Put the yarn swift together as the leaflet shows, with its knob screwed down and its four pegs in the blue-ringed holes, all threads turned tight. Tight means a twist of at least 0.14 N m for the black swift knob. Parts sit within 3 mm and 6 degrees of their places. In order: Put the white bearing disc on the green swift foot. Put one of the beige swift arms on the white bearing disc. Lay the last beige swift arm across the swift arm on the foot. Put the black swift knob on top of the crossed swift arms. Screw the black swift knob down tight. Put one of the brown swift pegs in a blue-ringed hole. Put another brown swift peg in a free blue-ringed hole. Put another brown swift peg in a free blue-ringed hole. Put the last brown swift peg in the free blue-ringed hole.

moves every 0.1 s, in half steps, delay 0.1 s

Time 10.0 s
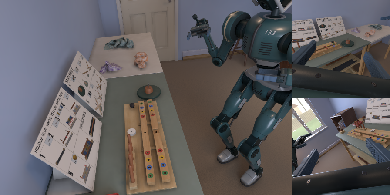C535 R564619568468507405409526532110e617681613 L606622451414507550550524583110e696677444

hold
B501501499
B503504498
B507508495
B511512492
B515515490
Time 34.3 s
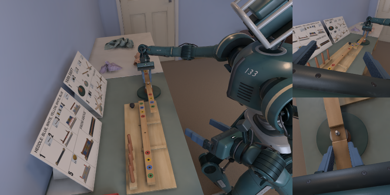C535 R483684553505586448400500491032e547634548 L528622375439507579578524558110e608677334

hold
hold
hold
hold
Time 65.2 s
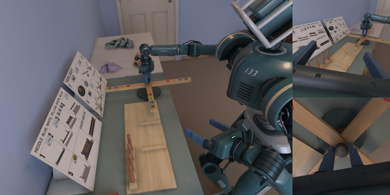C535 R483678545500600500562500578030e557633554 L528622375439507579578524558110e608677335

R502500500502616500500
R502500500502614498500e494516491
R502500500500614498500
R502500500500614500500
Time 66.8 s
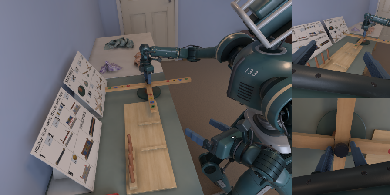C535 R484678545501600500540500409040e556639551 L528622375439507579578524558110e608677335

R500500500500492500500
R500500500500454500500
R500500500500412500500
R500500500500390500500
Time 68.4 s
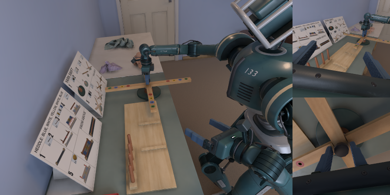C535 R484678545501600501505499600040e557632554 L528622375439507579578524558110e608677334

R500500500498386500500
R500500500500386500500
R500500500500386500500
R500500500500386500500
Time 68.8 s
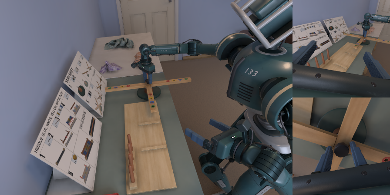C535 R484678545501600501431500572040e557631555 L528622375439507579578524558110e608677334

R500500500500384498500
R500500500500386498500
R500500500498384498500
R500500500498386500500
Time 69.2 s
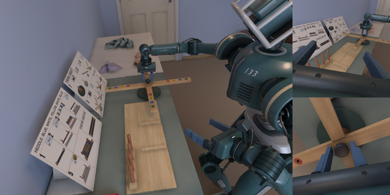C535 R484678545501600501400501508040e557629555 L528622375439507579578524558110e608677334

R500500500500386500500
R500500500500386500500
R500500500500386498500
R500500502500386498500
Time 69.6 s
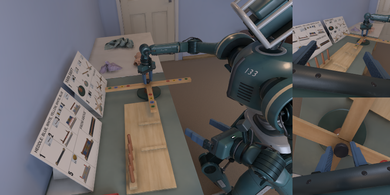C535 R484678545501600501434501425040e557628556 L528622375439507579578524558110e608677334

R500500500498392500500
R500500500498430500500
R500500500500474500500
hold
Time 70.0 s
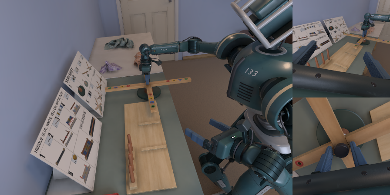C535 R484678545501600500489500401040e557627556 L528622375439507579578524558110e608677334

hold
R500500500500500500486
hold
hold
hold
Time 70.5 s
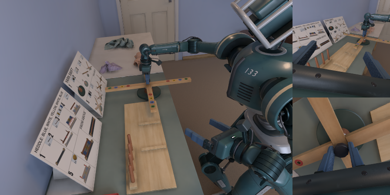C535 R484678545501600500489501401031e557627556 L528622375439507579578524558110e608677334

R500500500500524500500
R500500500500568500493
R500500500500602500504
R500500500502614500500
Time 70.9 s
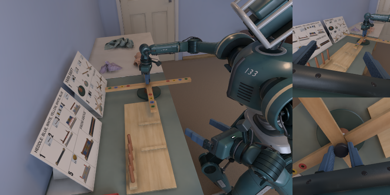C535 R484678545501600500468501405030e557628556 L528622375439507579578524558110e608677334

R500500500502614500500
R500500500500614502500
R500500500502614500500
R500500500502614500500
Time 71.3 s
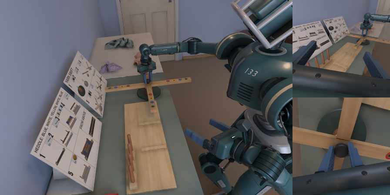C535 R483678545501600500414501449031e557629556 L528622375439507579578524558110e608677334

R500500500500614502500
R500500500500614500500
R500500500500616500500
R500500500502616502500
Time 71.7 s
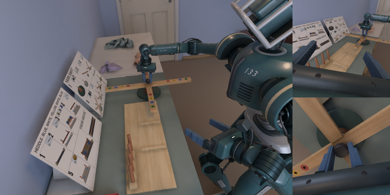C535 R483678545501600500404501528031e557630555 L528622375439507579578524558110e608677334

R502500500502614502500
R502500500502614500500e501512496
R502500500502616500500
R502500500502614500500
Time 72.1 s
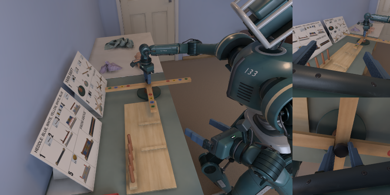C535 R483678545501600500465500594031e557631555 L527622375439507579578524558110e608677334

R502500500502614502500
R502500500502614500500
R502500500502616500500
R502500500502614500500
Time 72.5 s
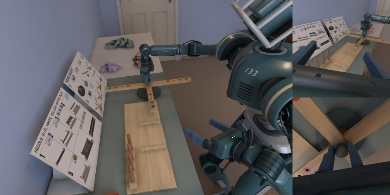C535 R483678545500600500545500589031e557633554 L528622375439507579578524558110e608677335

R502500500502614500500
R502500500500614500500
R502500498500616500500
R502500498500616500500
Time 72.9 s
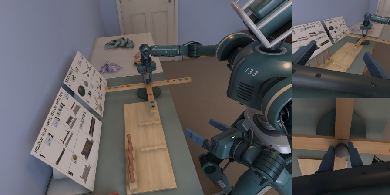C535 R483678545500600500596500528031e557634554 L528622375439507579578524558110e608677335

R500500498500616500500
R500500498500614500500e496518491
R500500498500614500500
R500500500500614500500
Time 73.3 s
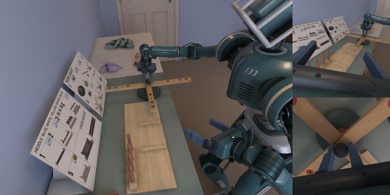C535 R484678545501600501586500448031e557637552 L528622375439507579578524558110e608677335

R500500500500590500500
R500500500500546500500
hold
hold
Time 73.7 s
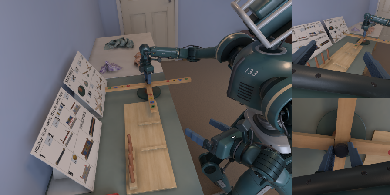C535 R484678545501600500542500409031e556639551 L528622375439507579578524558110e608677335

R500500500500500500515
R500500500500500500510
hold
hold
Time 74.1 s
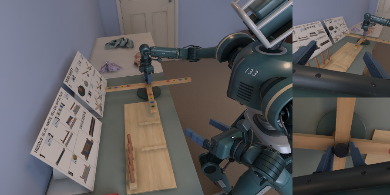C535 R484678545501600500540500408041e556639551 L528622375439507579578524558110e608677335

R500500500500492500500
R500500500500454500500
R500500500500412500500
R500500500500390500500
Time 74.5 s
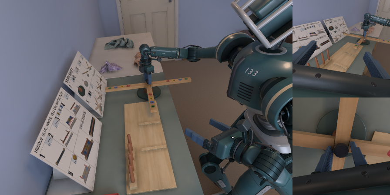C535 R484678545501600500551500414041e556639551 L528622375439507579578524558110e608677335

R500498500500386500500
R500498500500386500500
R500500500500386500500
R498500500498386498500
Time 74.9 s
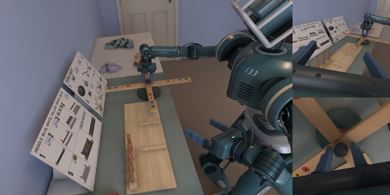C535 R484678545501600501597499477041e557636553 L528622375439507579578524558110e608677335

R500500500498386498500
R500500500500386500500
R500500500500386500500
R500500500500386500500
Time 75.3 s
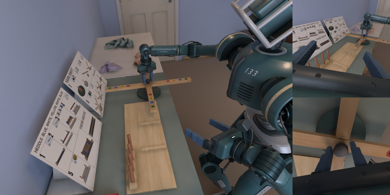C535 R484678545501600501583499556041e557633554 L528622375439507579578524558110e608677335

R500500500500386500500
R500498500498386500500
R500500500498386498500
R500500500500386498500
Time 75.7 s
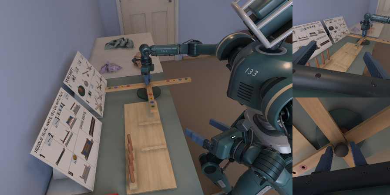C535 R484678545501600501516499599041e557632555 L528622375439507579578524558110e608677335

R500500500500386500500
R500498500500384500500
R500500500500384500500
R500500500498386500500
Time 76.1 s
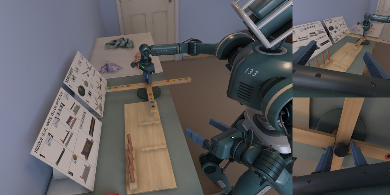C535 R484678545501600501447500585041e557630555 L528622375439507579578524558110e608677335

R500500500498386498500
R500500500500386498500
R500500498500386500500
R500500500500386500500
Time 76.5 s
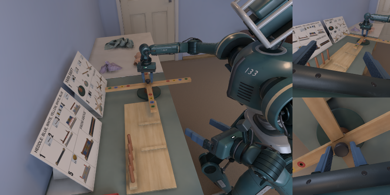C535 R484678545501600501400501508041e557629555 L528622375439507579578524558110e608677335

R500500500500386500500
R500500500500386498500
R500500500500384498500
R500500500498386498500
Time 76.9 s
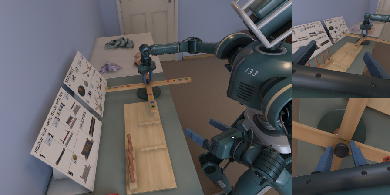C535 R484678545501600501426501433041e557628556 L528622375439507579578524558110e608677335

R500500500498394500500
R500500500500430500500
hold
R500500500
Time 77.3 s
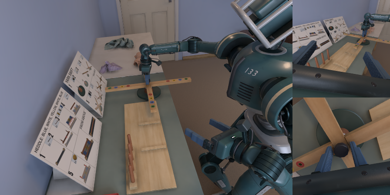C535 R484678545500600500487501401041e557627556 L528622375439507579578524558110e608677335

hold
R500500500500500500485
hold
hold
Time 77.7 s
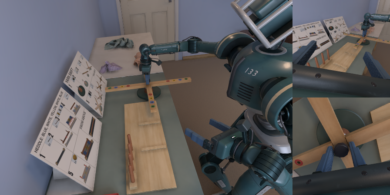C535 R484678545501600501489501401033e557627556 L528622375439507579578524558110e608677335

hold
R500500500500508500500
R500500500500546500493
R500500500500588500504
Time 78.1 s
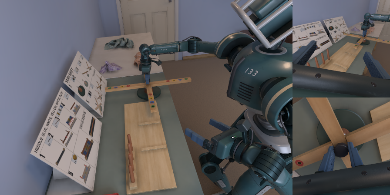C535 R484678545501600501484501401030e557627556 L528622375439507579578524558110e608677335

R500500500500610500500
R500500500500614502500
R500500500500614502500
R500500500500614500500e499514496
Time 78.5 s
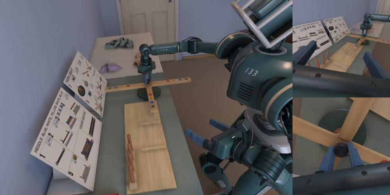C535 R484678545501600500426501432031e557628556 L528622375439507579578524558110e608677335

R500500500500616500500
R500500500502616500500
R500500500502614500500
R500500500502614502500
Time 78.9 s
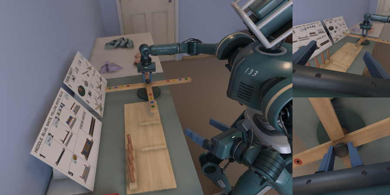C535 R483678545501600500402501519031e557630555 L528622375439507579578524558110e608677335

R500500500500614502500
R502500500500614502500
R502500500502614502500
R502500500502614500500
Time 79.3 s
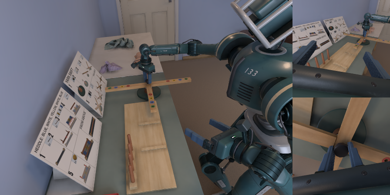C535 R483678545500600500446500584031e557631555 L527622375439507579578524558110e608677335

R502500500502616500500
R502500500502616500500
R502500500502614500500
R502500500502614500500
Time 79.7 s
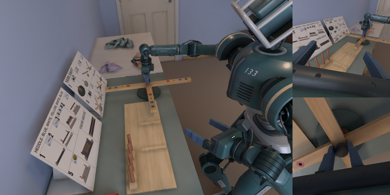C535 R483678545501600500526500597030e557632554 L528622375439507579578524558110e608677335

R502500500502614500500
R502500500502614500500
R502500500502614500500
R502500500502616500500
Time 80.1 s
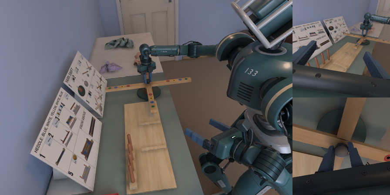C535 R483678545500600500588500547031e557634554 L528622375439507579578524558110e608677335

R502500500500614500500
R500500498500614500500
R500500498500614500500
R500500498500614500500
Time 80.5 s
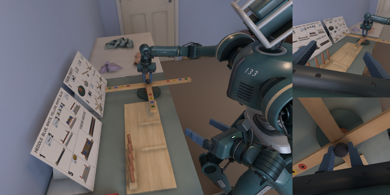C535 R483678545501600501597500477031e557636553 L528622375439507579578524558110e608677335

R500500500500614500500e496518491
R500500500500608500500
R500500500500570500500
hold
